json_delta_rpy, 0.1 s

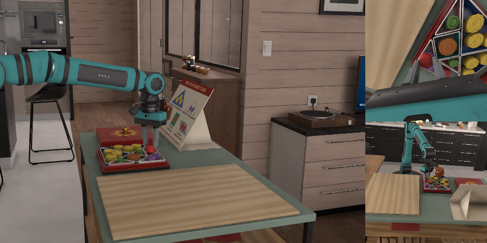R 700 355 100, 0 -1 -100, -83 55 0, 32. Camera 666 -1063 512, 10 97 -23, 99 -10 1

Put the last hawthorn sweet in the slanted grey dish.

{"arm": {"position": {"x": -0.3, "y": 25.7, "z": -0.8}, "grip": 0.27}}
